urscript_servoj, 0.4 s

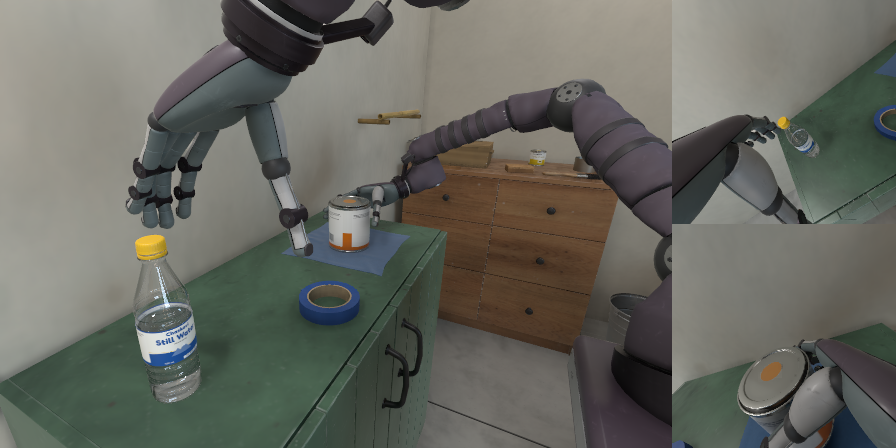R joints 45 36 25 77 44 46 -30, 672 -342 79, 14 87 -48, 99 -17 -3, 114, tips 15 -25 137, 23 128 133, 4 131 140, -14 129 132, -32 119 113. L joints -13 -7 8 116 -38 47 34, 519 211 261, 0 0 -100, -100 0 0, 114, tips 15 19 139, 22 -128 134, 4 -131 139, -14 -129 132, -32 -120 113. Torso joints 407. Camera 307 434 373, 44 -83 -34, -88 -47 0
servoj([0.7919, 0.6298, 0.4447, 1.3419, 0.7679, 0.8090, -0.5158]) # right
rq_move(0) # right
set_thumb([0.015, -0.025, 0.137]) # right
set_index([0.023, 0.128, 0.133]) # right
set_middle([0.004, 0.131, 0.140]) # right
set_ring([-0.014, 0.129, 0.132]) # right
set_little([-0.032, 0.119, 0.113]) # right
servoj([-0.2234, -0.1232, 0.1311, 2.0181, -0.6684, 0.8117, 0.6000]) # left
rq_move(0) # left
set_thumb([0.015, 0.019, 0.139]) # left
set_index([0.022, -0.128, 0.134]) # left
set_middle([0.004, -0.131, 0.139]) # left
set_ring([-0.014, -0.129, 0.132]) # left
set_little([-0.032, -0.120, 0.113]) # left
set_torso([0.407])

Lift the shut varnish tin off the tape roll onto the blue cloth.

servoj([0.8152, 0.5501, 0.4286, 1.2925, 0.7417, 0.9208, -0.4293]) # right
set_thumb([0.015, -0.024, 0.137]) # right
set_ring([-0.015, 0.129, 0.132]) # right
set_little([-0.033, 0.121, 0.112]) # right
set_thumb([0.015, 0.020, 0.139]) # left
set_index([0.023, -0.129, 0.134]) # left
set_middle([0.004, -0.132, 0.139]) # left
set_ring([-0.015, -0.129, 0.132]) # left
set_little([-0.032, -0.121, 0.112]) # left
